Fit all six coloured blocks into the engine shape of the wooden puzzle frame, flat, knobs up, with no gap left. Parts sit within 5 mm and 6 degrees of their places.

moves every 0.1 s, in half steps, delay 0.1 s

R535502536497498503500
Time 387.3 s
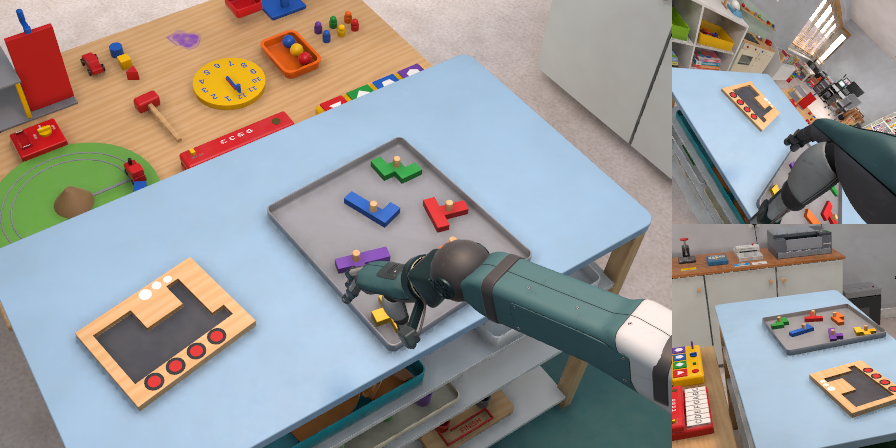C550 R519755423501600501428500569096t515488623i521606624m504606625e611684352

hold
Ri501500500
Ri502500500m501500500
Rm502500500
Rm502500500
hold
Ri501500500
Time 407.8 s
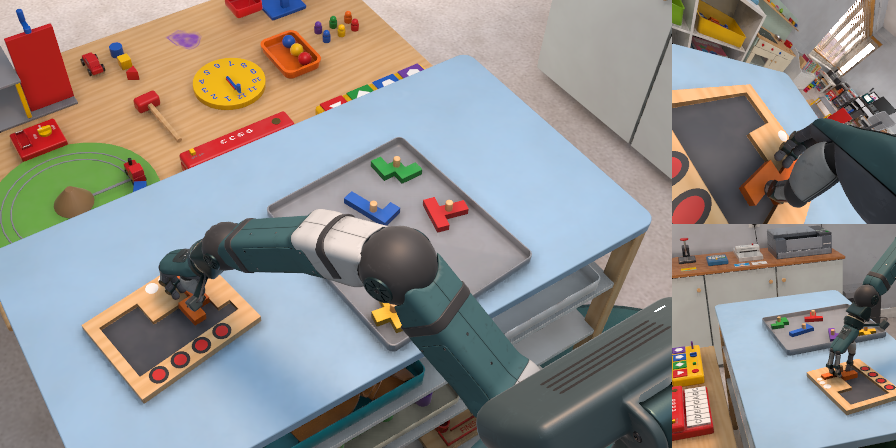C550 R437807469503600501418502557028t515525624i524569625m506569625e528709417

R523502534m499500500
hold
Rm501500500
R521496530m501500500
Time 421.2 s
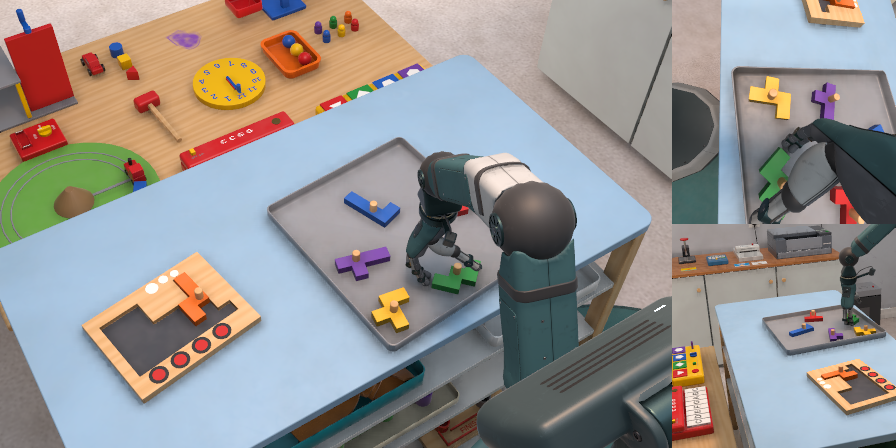C550 R555802481560579487424561521087t515496625i523597626m507598625e569693421

R512460511510524509500t500511500i500488500m500488500
R525478514521544513500t500512500i500488500m500488500
R536498519529562521500t500511500i500488500m500488500
R542512519534570525500t500510500i500489500m500488500
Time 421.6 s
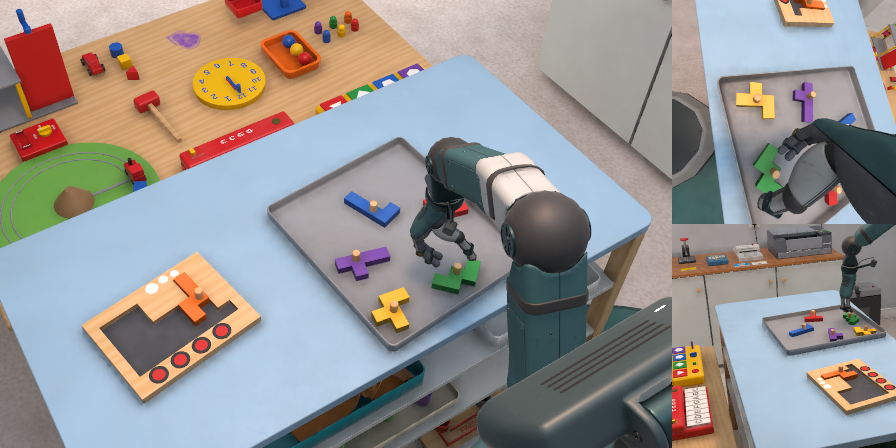C550 R555794482554583484428555541053t515512625i523580625m507581625e571690414

R545514519536570529500t500509500i500495500m500495500
R548516519536566532500t500500499
R550520516534562534500t500503499i500497499m500497499
R549520514530554532500t500503500i500498500m500497500
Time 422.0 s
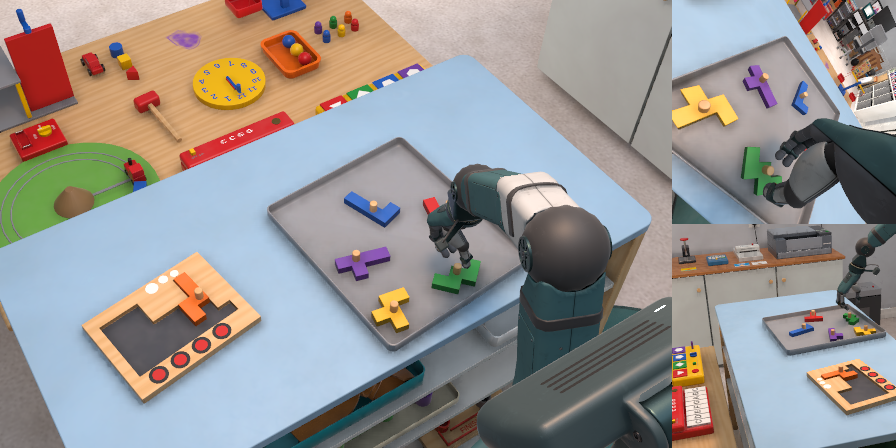C550 R558797485529595485454527585034t515522624i523571625m507571625e575687406

R547518513526544531500t500503500i500499500m500499500
R546516509520532526500t500506499i500497500m499497499
R544514508515522519500t500501500i500499500m500499500
R540508506508512512500t500504500i500498500m500497500
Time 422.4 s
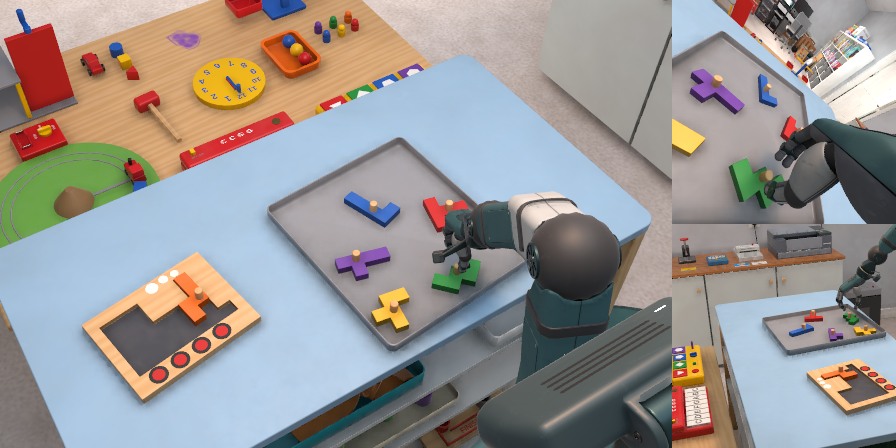C550 R559800486506600499484502599029t515525624i523568625m507569625e576686403

R537504506t500499501i500501501m500501501
Ri500501500
hold
R536504505t500505500i500494500m500495500
R534510507i500495500
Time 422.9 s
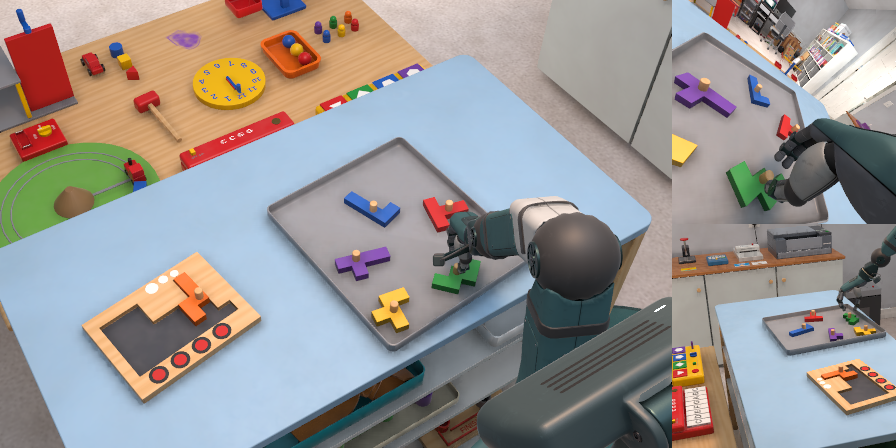C550 R560801487501600502490498599027t515526625i523568625m506568626e576686403

R534520507t500506500i500495500m500494500
R534526507t500504500i500494500m500494500
R533526505t500504500m500494500
R533522505t500505500i500494500m500494500
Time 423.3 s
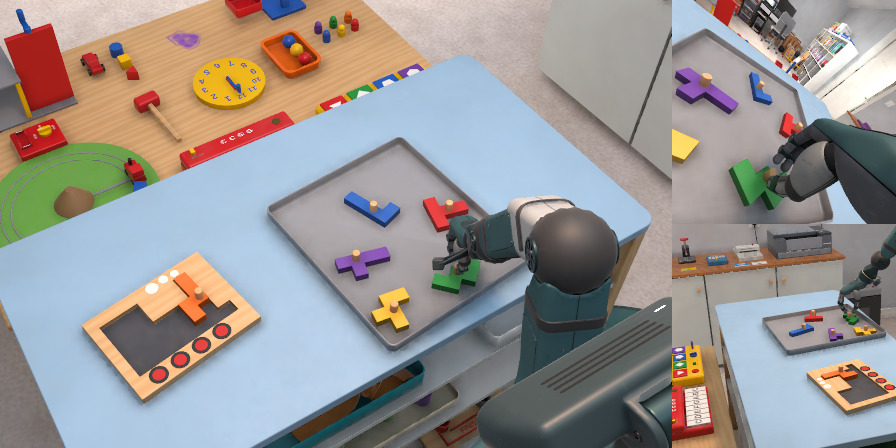C550 R560804487502600502490498599014t516532625i524562626m506561626e576687406

R534518504t500505500i500494500m500494500
Rt500502499i500498499m500499499
Rt500506498i499497498m500498498
R534504507t501510497i499496498m500497498
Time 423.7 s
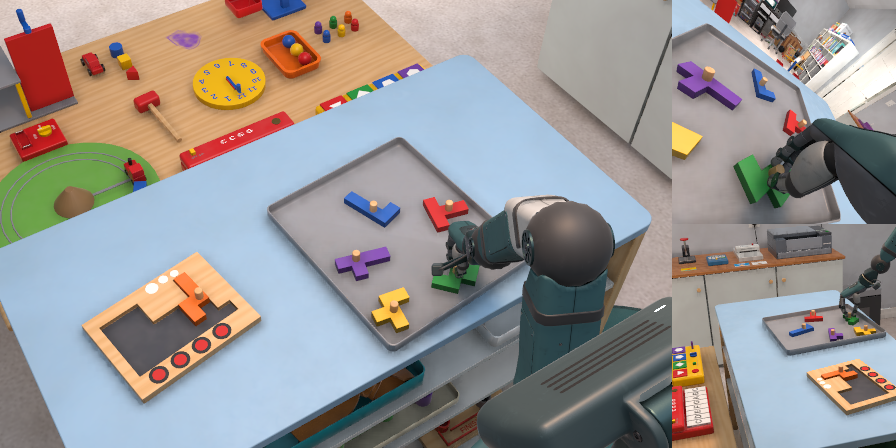C550 R560807487501600502490498599008t515534625i524557626m506556626e576687408

Rt501511496i499495498m500496498
hold
Rt501509497
Ri498494498
hold
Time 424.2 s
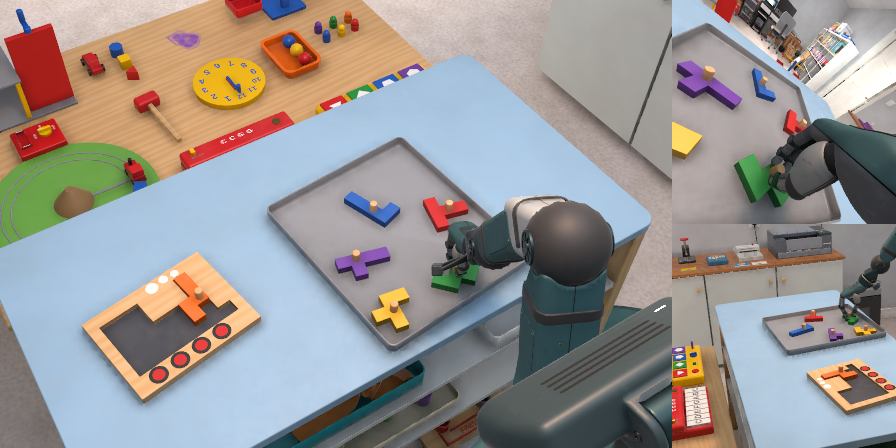C550 R560808487502600502490498599006t515535624i524558625m507556625e576688409

hold
R533478505
R533454505
R523442502500494503500
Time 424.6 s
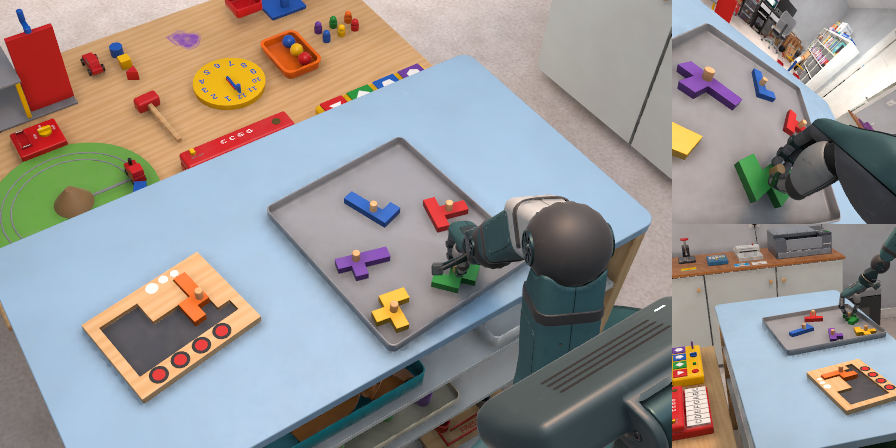C550 R560806487502600502490498599007t515535624i524558625m507556625e576687407

R504446498499490501500
R468466493499482504500
R437486486499474504500
R421496483497470506500
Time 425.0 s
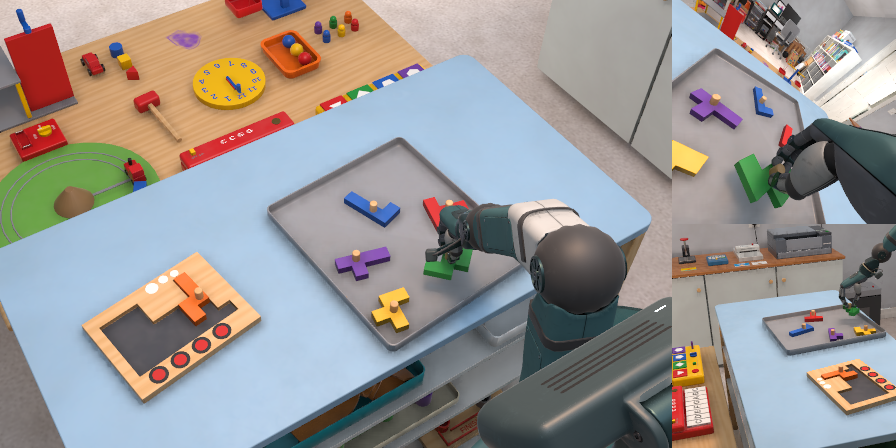C550 R552795485501600502483498599007t515535624i524558625m507556625e576685397

R414496485499470507500
R411498485499470507500
R409498488497470506500
R407498489497470506500
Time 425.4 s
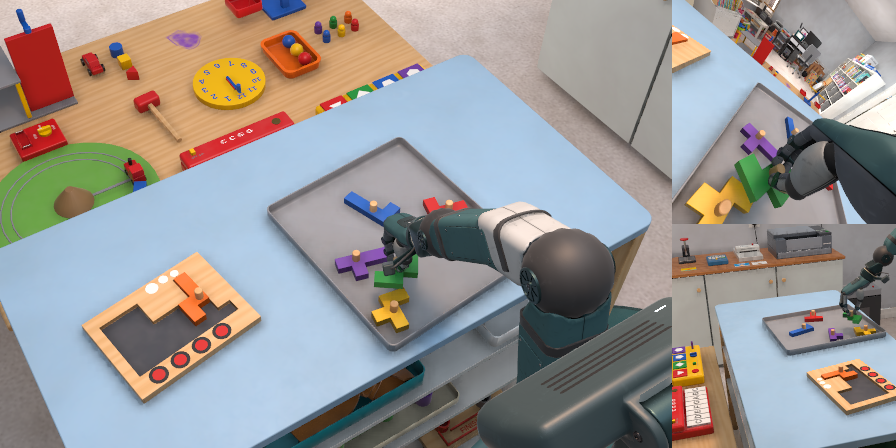C550 R528794479499600502463498593007t516535624i524558625m507556625e572685396

R407500489497470506500
R405502490497470506500
R402502493497470506500
R401502494499470504500
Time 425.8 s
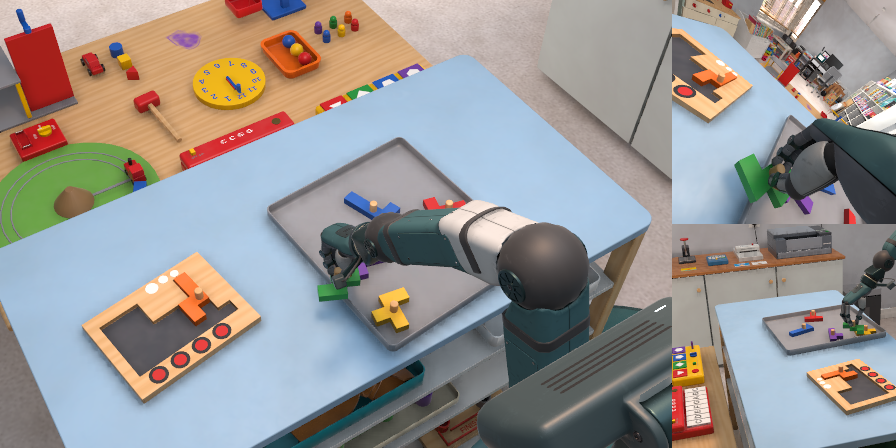C550 R501793472498600501445498583007t516535624i524558625m507556625e566686400

R401502494499470504500
R401502494500470503500
R399502496500470503500
R398504494500470503500
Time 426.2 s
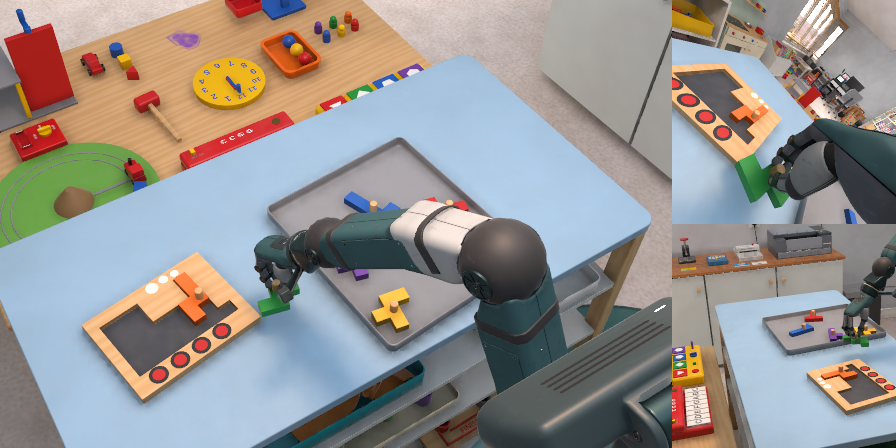C550 R475793466498600502429498570007t516535624i524558625m507556625e555689404

R396506496500472503500
R398506497501472501500
R404508500501474501500
R422512503501478501500
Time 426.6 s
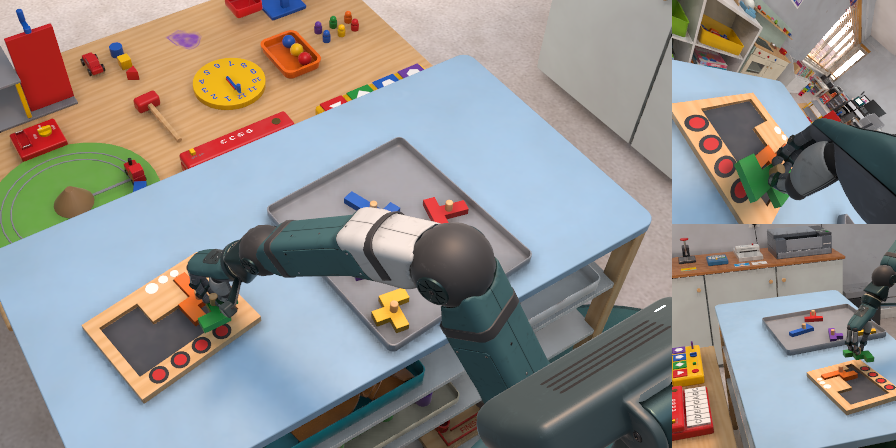C550 R448794459500600504417498555007t516535624i524558625m507556625e542696407

R447520509500482503500
R474528517499488504500
R499534526
R511524529497496503500
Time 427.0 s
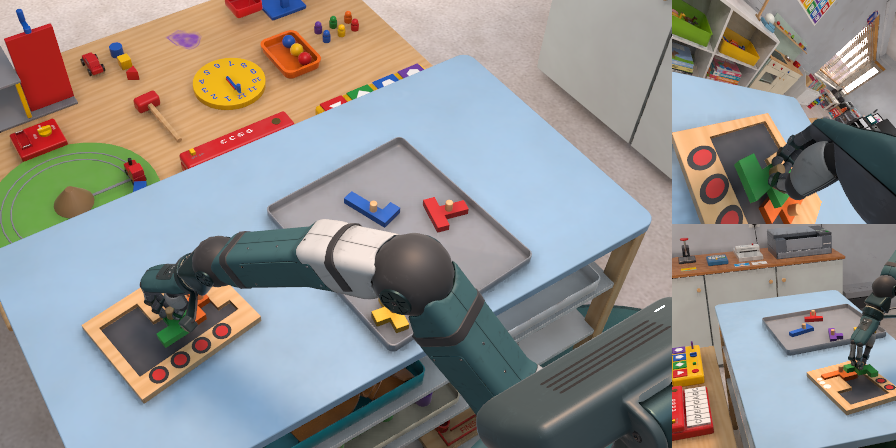C550 R432798454500600506411497545007t516535624i524558625m507556625e531702409

hold
hold
hold
R519504533499496501500
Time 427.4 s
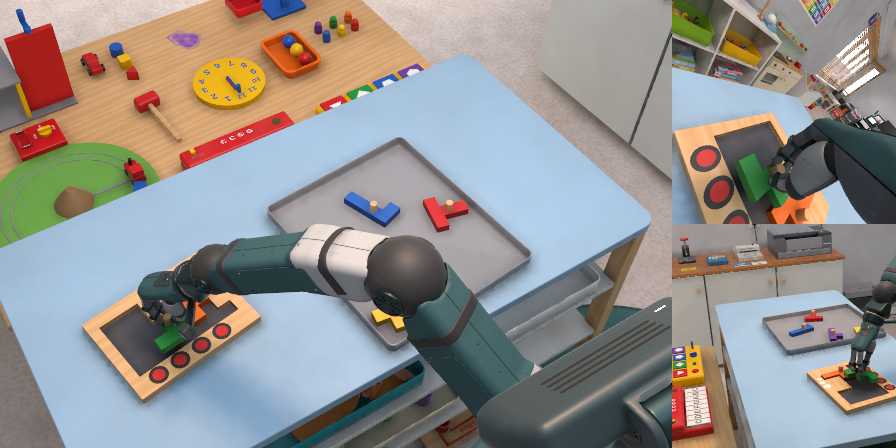C550 R431801454499600506411497545007t516535624i524558625m507556625e530704409

R519508533499494501500
R519514533499494501500
R519516533
hold
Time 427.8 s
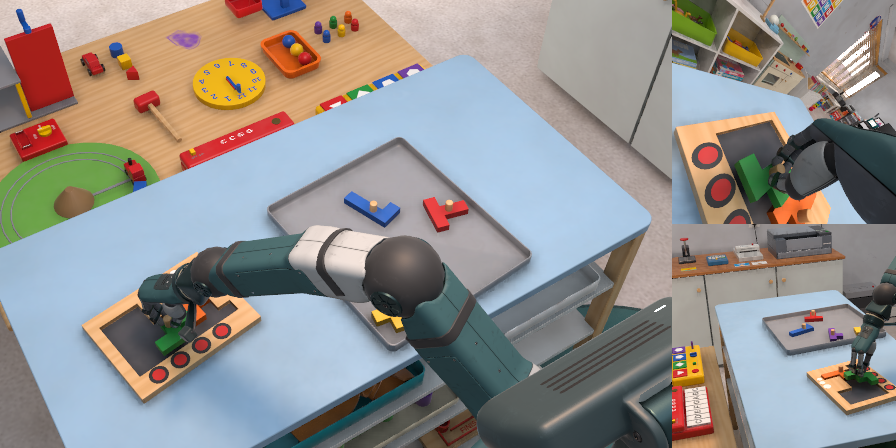C550 R431803454500600508410496543007t516535624i524558625m507556625e529704409

hold
hold
R519504533
R517506532
R517508532
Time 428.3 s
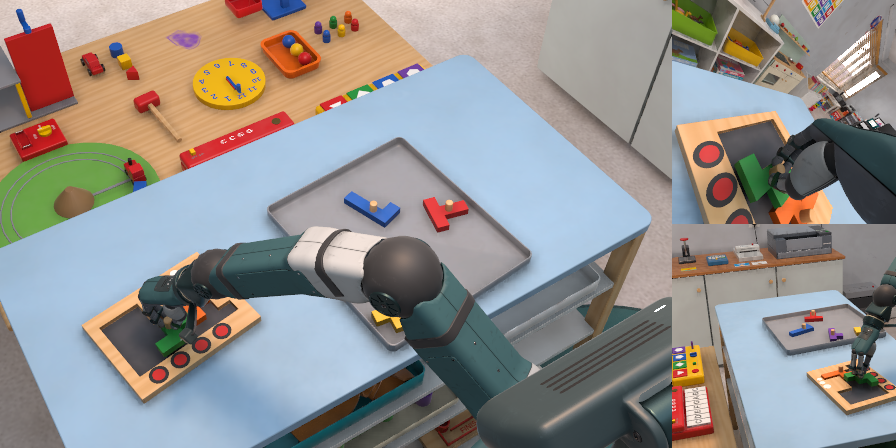C550 R431804454500600508410496543007t516535624i524558625m507556625e529705410

R519510533
R522510533497496500500
R522510533499494499500
R522508533500494500500
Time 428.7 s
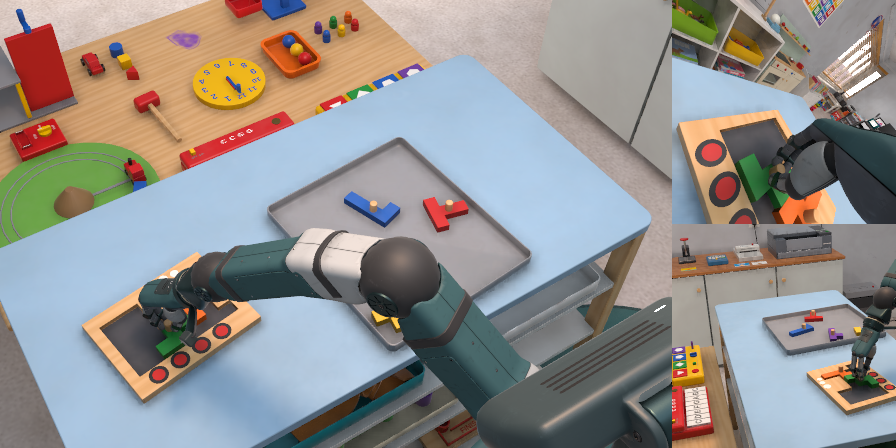C550 R431805454500600508410497543007t516535624i524558625m507556625e528705410

R520508534
hold
hold
R519502533497496500500
